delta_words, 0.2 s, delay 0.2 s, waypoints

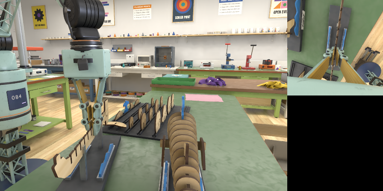R -160 231 572, 1 100 1, -100 1 4, 5. Camera 363, 0 22 98, 100 0 0

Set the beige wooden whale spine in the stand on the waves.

R down 2 tipaway 0 close 5
